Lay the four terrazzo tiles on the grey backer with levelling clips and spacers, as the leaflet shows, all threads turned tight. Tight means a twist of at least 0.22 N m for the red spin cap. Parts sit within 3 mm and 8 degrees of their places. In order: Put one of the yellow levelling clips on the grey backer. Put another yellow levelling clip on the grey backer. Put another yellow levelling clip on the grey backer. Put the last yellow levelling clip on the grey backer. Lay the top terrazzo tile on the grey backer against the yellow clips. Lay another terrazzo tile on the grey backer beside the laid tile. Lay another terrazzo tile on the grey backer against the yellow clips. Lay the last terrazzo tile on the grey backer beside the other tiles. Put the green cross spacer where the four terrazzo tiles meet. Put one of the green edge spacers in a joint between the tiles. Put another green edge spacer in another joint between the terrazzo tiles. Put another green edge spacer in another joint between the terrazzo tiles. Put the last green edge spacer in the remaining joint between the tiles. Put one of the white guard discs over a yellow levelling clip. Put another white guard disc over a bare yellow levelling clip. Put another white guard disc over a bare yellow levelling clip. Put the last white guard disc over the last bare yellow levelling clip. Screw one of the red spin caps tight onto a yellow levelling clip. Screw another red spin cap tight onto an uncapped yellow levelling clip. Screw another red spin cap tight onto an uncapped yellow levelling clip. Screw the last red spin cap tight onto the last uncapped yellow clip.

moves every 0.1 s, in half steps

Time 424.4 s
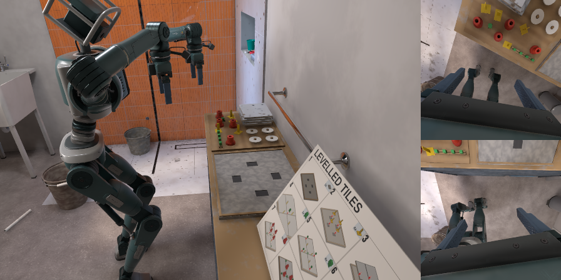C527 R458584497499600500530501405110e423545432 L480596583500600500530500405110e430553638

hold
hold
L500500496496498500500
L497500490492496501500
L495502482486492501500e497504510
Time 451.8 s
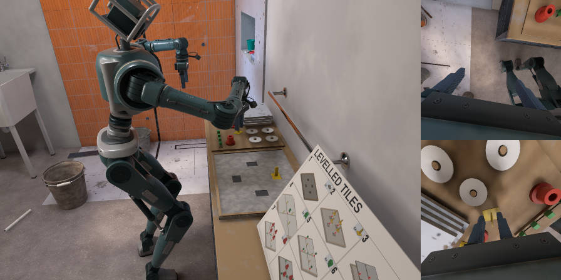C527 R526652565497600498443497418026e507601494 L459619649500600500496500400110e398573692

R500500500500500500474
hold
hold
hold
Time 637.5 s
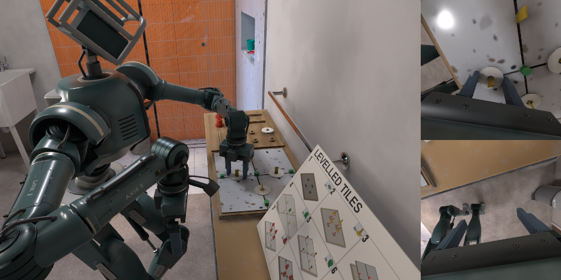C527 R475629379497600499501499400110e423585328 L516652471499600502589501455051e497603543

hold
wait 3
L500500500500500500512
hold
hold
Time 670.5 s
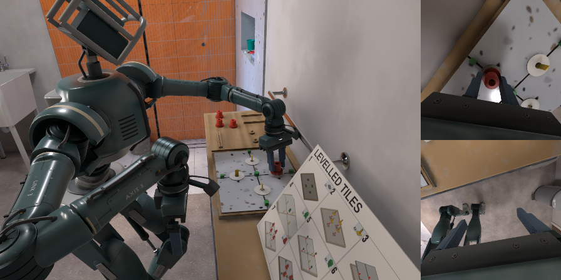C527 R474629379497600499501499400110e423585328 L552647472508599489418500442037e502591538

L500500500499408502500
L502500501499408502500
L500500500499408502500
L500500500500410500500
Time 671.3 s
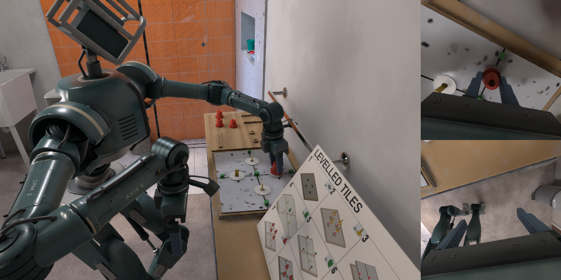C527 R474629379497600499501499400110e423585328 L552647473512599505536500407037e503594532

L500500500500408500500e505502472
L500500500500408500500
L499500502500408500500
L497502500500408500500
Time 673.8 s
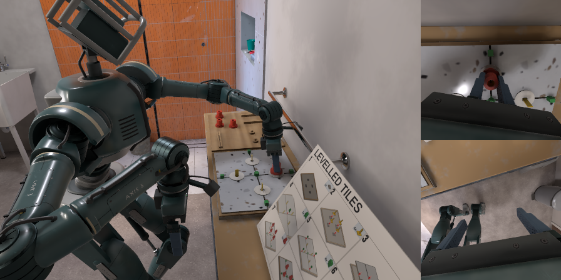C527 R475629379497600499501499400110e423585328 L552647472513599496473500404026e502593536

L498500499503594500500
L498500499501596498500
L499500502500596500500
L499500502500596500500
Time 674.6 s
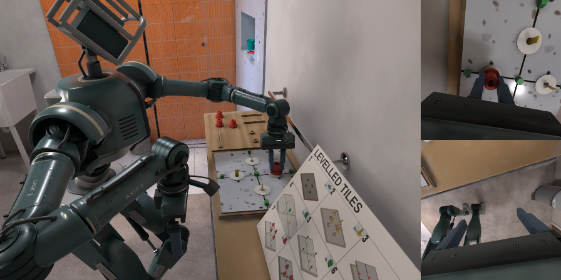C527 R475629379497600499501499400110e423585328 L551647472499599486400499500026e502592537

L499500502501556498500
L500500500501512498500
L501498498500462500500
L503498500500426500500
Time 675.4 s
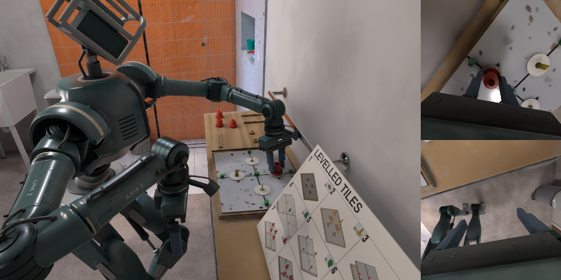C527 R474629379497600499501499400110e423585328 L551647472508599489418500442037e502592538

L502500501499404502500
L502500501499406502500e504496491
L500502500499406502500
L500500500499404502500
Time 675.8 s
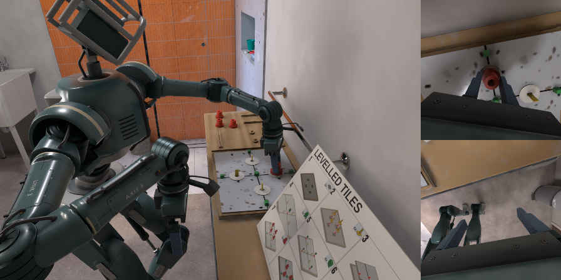C527 R474629379497600499501499400110e423585328 L552647472513599497473500404037e502592537

L500500500499404502500
L500500500500406500500
L499500502500406500500
L500500503500404500500e504500476
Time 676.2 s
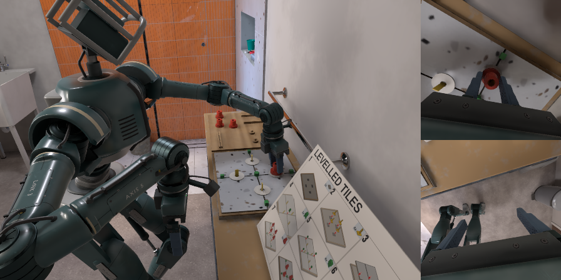C527 R474629379497600499501499400110e423585328 L552647473513599505532501405037e503594532

L499500502499404502500
L499500502499404502500
L499502502500406500500
L500502500500406500500
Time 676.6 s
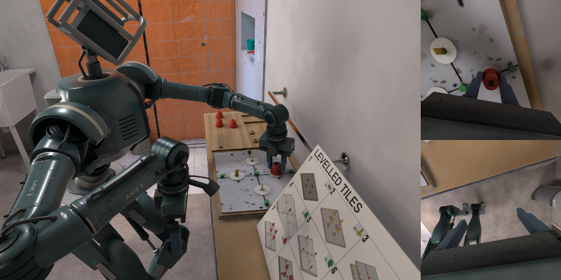C527 R474629379497600499501499400110e423585328 L551647473506599513589501455037e503595527

L500500500500406500500
L498500499500412500480e501502478
L497500500500442500500
L500500500500474500500
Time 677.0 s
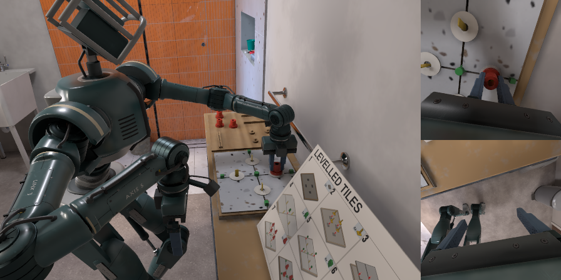C527 R475629379497600499501499400110e423585328 L551647473499599515600500505026e504596523

hold
hold
L500500500
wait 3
L500500500500538500500
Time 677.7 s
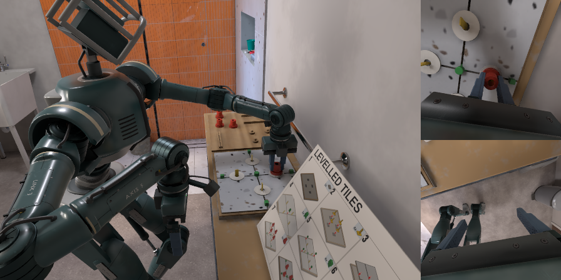C527 R474629379497600499501499400110e423585328 L551647473499599515600500504025e504596522

L502500501500576500500
L502500501500594500500
L500500500500596500500e500490527
L500500500501596498500
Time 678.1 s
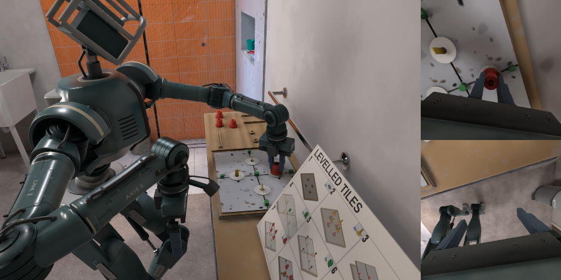C527 R474629379497600499501499400110e423585328 L551647473508599511581500441025e503595527

L500500500503596500500
L500500500502596501500
L500500500502596501500e497490525
L500500500500596500500
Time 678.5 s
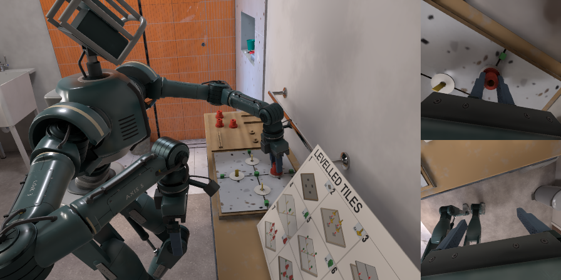C527 R475629379497600499501499400110e423585328 L552647473513599504524500403025e503593533

L500500500500594500500
L500500500500594500500
L500500500501596498500
L498500499501596498500e499492512
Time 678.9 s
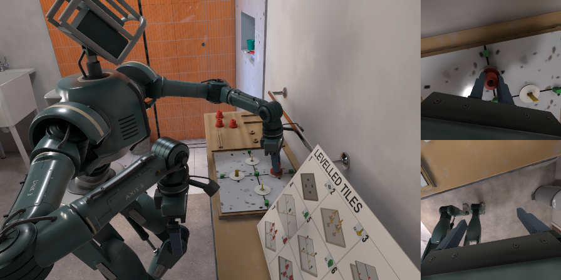C527 R475629379497600499501499400110e423585328 L552647472512599495465500406025e502593537

L498500499501596498500
L498500499501596498500
L500500500501596498500
L500500500501596498500
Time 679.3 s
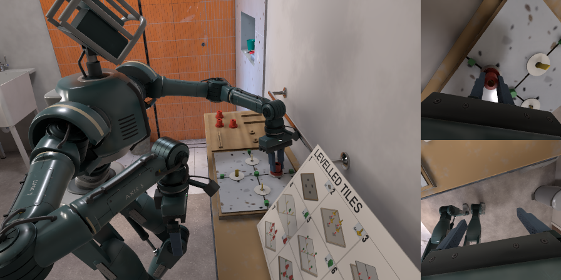C527 R474629379497600499501499400110e423585328 L551648472505599488409499458025e502592538

L499500502501594498500e505490493
L499500502501596498500
L499500502501590498512
L499500502501556498500
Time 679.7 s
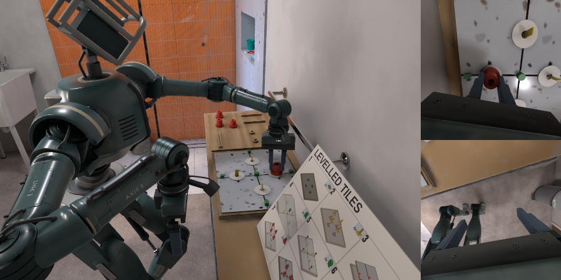C527 R474629379497600499501499400110e423585328 L551648472496599487402499521033e503591536

L500500500500512500500
L501500498500464500500
L501500498500426500500
L500500500500408500500
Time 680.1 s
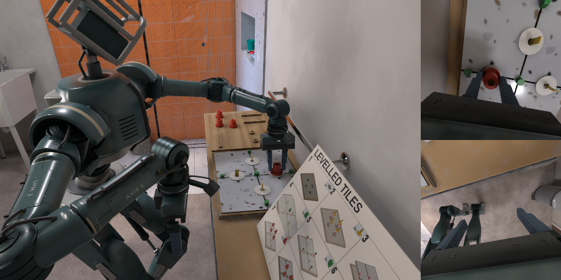C527 R475629379497600499501499400110e423585328 L551648472501599487401499489037e502591537

L500500500500406500500e496498512
L502500501500406500500
L503498500499404502500
L500500500499404502500
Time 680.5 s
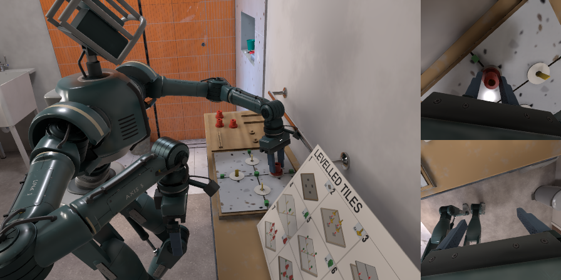C527 R474629379497600499501499400110e423585328 L552648472509599491430500429037e502592538

L500500500500406500500
L500500500500406500500e502500490
L500500500499406502500
L502500501499404502500
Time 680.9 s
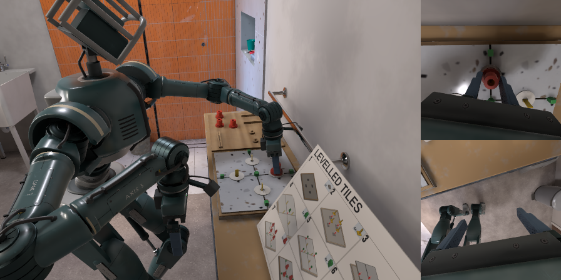C527 R474629379497600499501499400110e423585328 L552647472513599499490501400037e502592536

L500500503500404500500
L499502502500406500500e503504478
L499502502500406500500
L499500502499406502500
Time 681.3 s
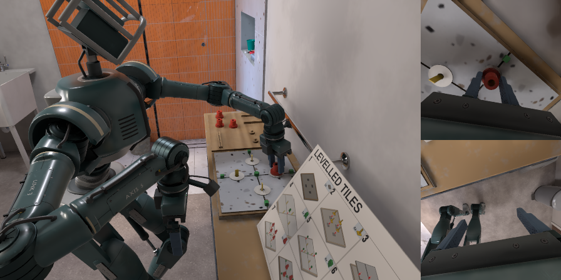C527 R474629379497600499501499400110e423585328 L552648473511599509556501417037e503594531

L499500502499406502500
L499500502500406500500e503504475
L500500500500404500500
L500500500500404500500
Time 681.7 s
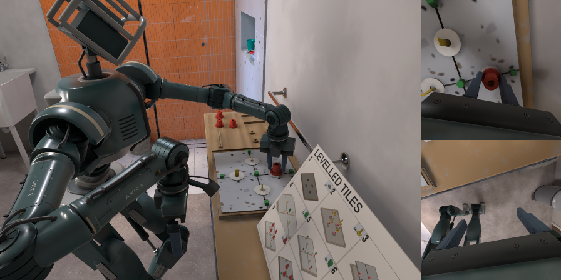C527 R474629379497600499501499400110e423585328 L551647473503599514596501471037e504595525

L498500499500412500480e501504478
L499500502500442500500
L500500500500476500500
L500500500500494500500
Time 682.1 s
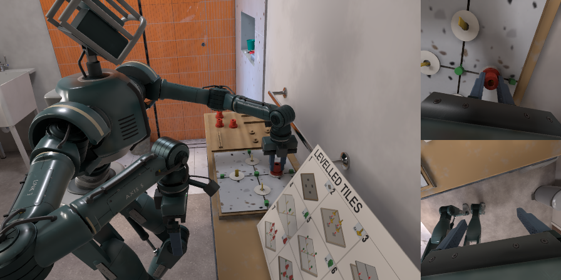C527 R475629379497600499501499400110e423585328 L551647473498599514600501506025e504596522

L500500500
hold
hold
L500500500500536500500
L500500500500572500500
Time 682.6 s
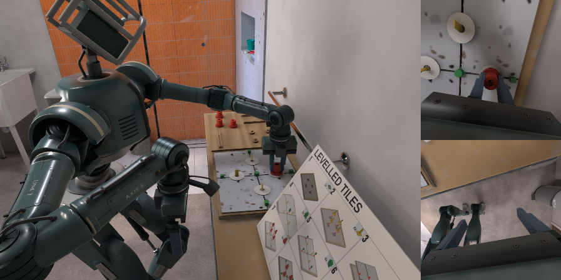C527 R475629379497600499501499400110e423585328 L551647473501599514599501489025e504596523

L500500500501588498500e500490524
L500500500500588500500
L500500500500588500500
L501500498500588500500
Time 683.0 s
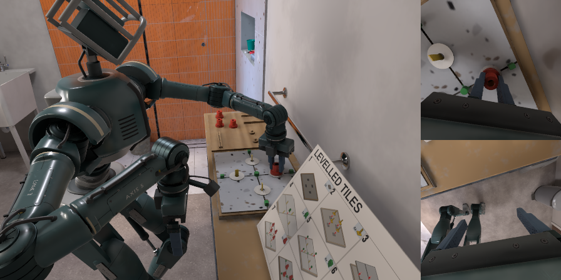C527 R475629379497600499501499400110e423585328 L552648473510599510573500432025e503594528

L501500498502590501500
L500500500502588501500e498490523
L500500500500590500500
L500500500500588500500
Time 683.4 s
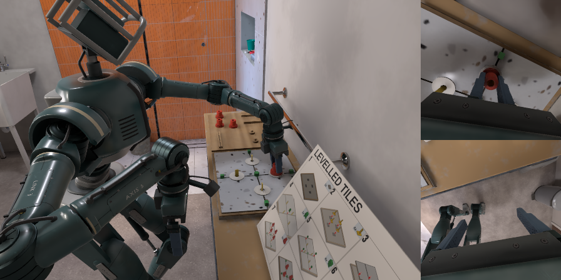C527 R474629379497600499501499400110e423585328 L552648472513599502517500402025e503593533

L500500500501588498500
L500500500501588498500
L500500500501590498500e498490516
L500500500501590498500
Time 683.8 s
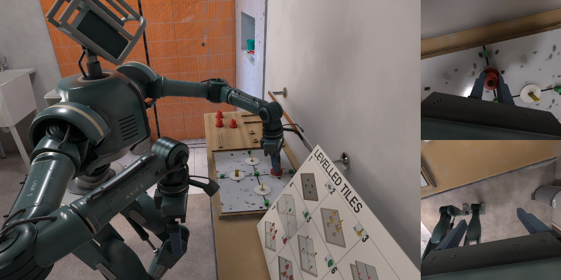C527 R475629379497600499501499400110e423585328 L552648472512599495463500407025e502592537

L500500500501590498500
L500500500501588498500
L500500500501588498500
L500500500501584498500
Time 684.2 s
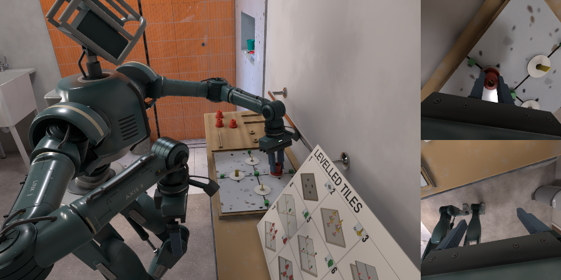C527 R474629379497600499501499400110e423585328 L551648472506599488411499455025e502592538

L500500500501566498500
L499500502501546498500
L499500502501534498500
L500500500500530500500e502492497
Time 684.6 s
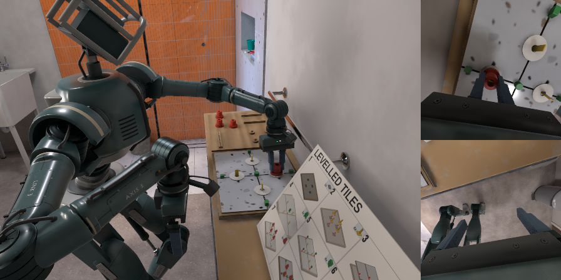C527 R475629379497600499501499400110e423585328 L551648472502599487401500487025e502592537

L500500500500530500500
L499500502500530500500
L499500502501532498500
L500500503501532498500
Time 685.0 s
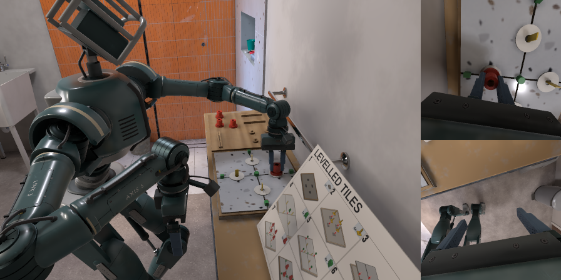C527 R475629379497600499501499400110e423585328 L551648472498599486400500509025e503591536

L500500503500530500500
L502500501500528500512
hold
L502500501501498498500
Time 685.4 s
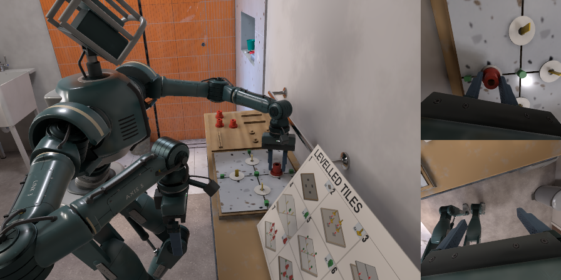C527 R475629379497600499501499400110e423585328 L551648472496599487403499524037e503591535

L500500500500462500500
L500500500500430500500
L500500500500414500500e497498515
L500498500499410502500
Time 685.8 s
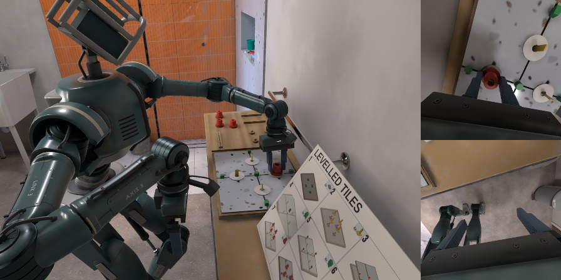C527 R474629379497600499501499400110e423585328 L551648472503599487403500476037e502591537

L502498501499410502500
L500500500499410502500
L500502500500410500500
L500500500500412500500
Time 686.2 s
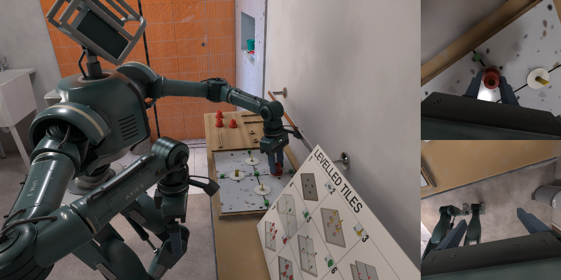C527 R474629379497600499501499400110e423585328 L551648472511599492437501422037e502592538

L500500500499412502500e504500488
L502500501499410502500
L502500501500410500500
L500500500500416500480
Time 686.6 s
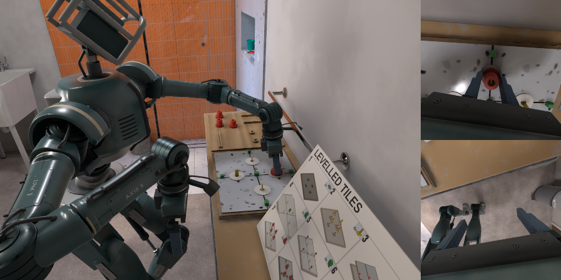C527 R475629379497600499501499400110e423585328 L552648472514599500497501400037e502593535

L500500500500444500500
L499502502500474500500
L499502502
hold
hold
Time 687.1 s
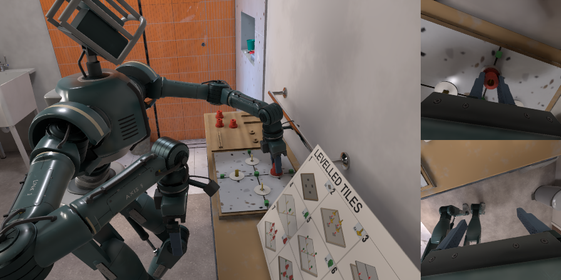C527 R474629379497600499501499400110e423585328 L552648472514599503515501401027e503593534

L500502500500516500500e501492506
L500502500500530500500
L500502500500536500500
L500502500500536500500
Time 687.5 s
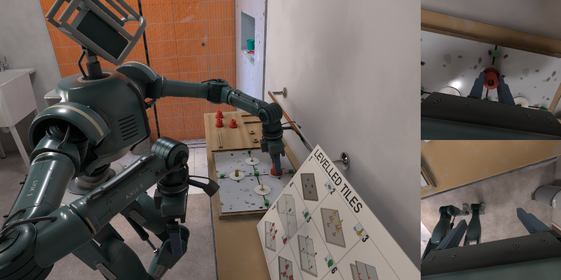C527 R474629379497600499501499400110e423585328 L552648472514599500498501400027e503592535

L500502500500536500500
L500502500500536500500
L500502500500538500500
L500502500500538500500
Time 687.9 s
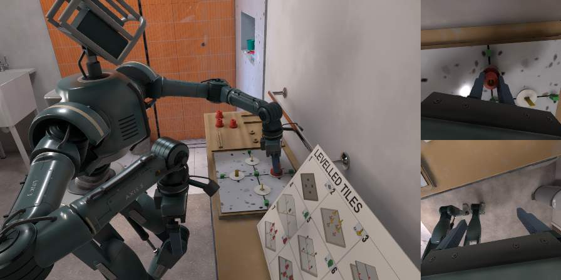C527 R474629379497600499501499400110e423585328 L552648472513599497472500404027e502592536

L500502500500536500500
L500502500500536500500
L500500500500536500500
L500500500500536500500
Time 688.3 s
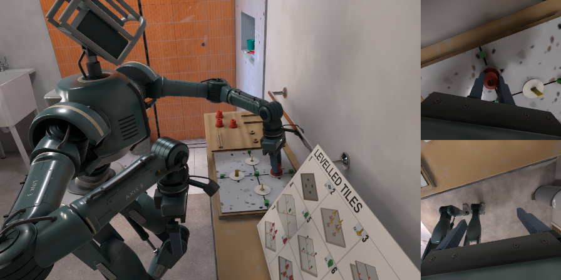C527 R474629379497600499501499400110e423585328 L552648472511599493449500414027e502592537

L500500500500536500500
L500500500500536500500e499492504
L500500500500492500500
hold
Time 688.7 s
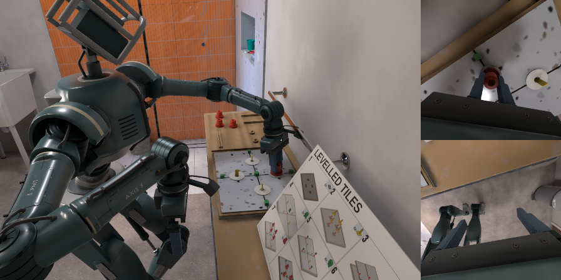C527 R474629379497600499501499400110e423585328 L551648472510599492436500423027e502591538

hold
hold
hold
L500500500500508500500
L500500500500516500500
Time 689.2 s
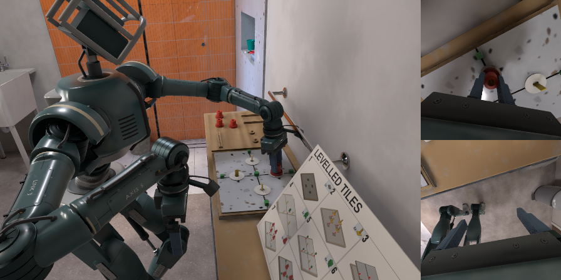C527 R474629379497600499501499400110e423585328 L551648472510599492441500420026e502592538

L500500500500514500500
hold
hold
L500500500500508500500
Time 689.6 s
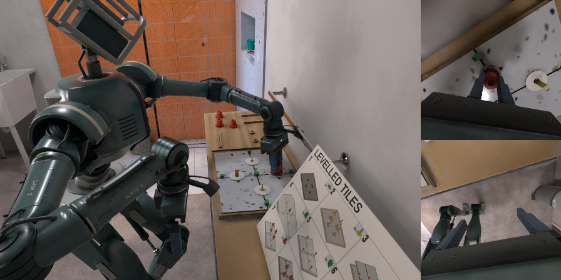C527 R474629379497600499501499400110e423585328 L551648472510599492436500424026e502592538

L500500500500514500500
hold
hold
hold
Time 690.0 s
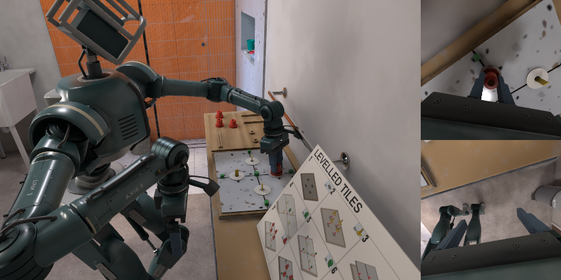C527 R474629379497600499501499400110e423585328 L551648472509599491431500427026e502592538

L500500500500508500500
L500500500500512500500
L500500500500510500500
hold
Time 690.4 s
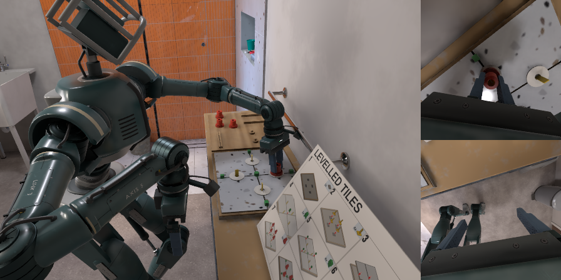C527 R474629379497600499501499400110e423585328 L551648472509599491428500431026e502592538

hold
L500500500500516500500
L500500500500530500500
L500500500498538499500
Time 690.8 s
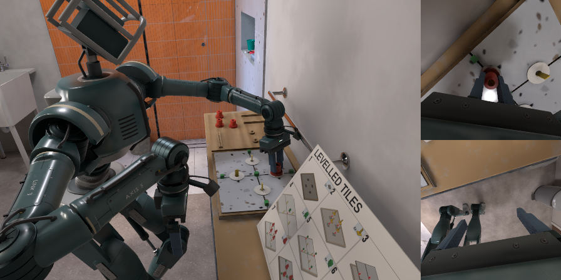C527 R474629379497600499501499400110e423585328 L551648472508599490421500439025e502592538

L500500500498538499500
L500500500500538500500
L500500500500536500490
L500500500500498500500
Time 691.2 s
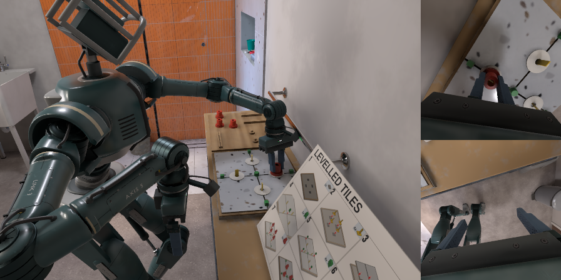C527 R474629379497600499501499400110e423585328 L551648472505599488409499460025e502592538

L500500500500484500500
hold
hold
hold
L500500500500504500500
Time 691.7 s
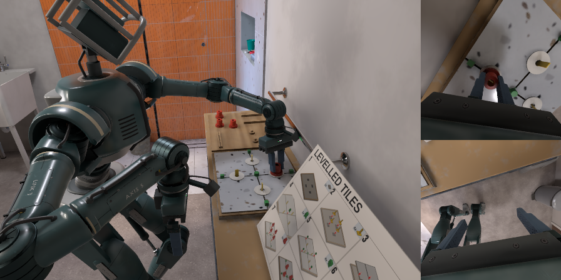C527 R474629379497600499501499400110e423585328 L551648472506599488411500455025e502592538

L500500500500512500500
L500500500500514500500
hold
hold
